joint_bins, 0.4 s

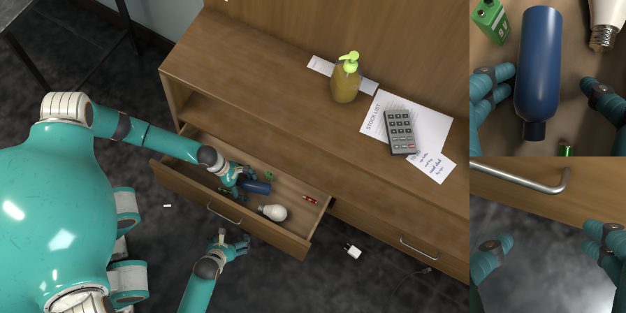R joints 53 36 -45 104 19 -46 82, 482 -9 205, 39 50 -77, 90 -40 19, 70, tips 0 -44 145, 12 43 147, -12 43 147. L joints 48 30 -20 81 -155 37 -87, 579 175 128, 52 -29 -80, -41 -91 6, 67, tips 0 41 145, 12 -40 147, -12 -46 146. Torso joints 54. Camera 454 -391 1737, 6 40 -92, 98 -21 -3

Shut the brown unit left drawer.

128 128 128 128 128 128 128 143 128 128 128 128 128 128 128 128 128 104 142 137 180 125 153 140 131 128 128 128 128 128 128 128 134 128 128
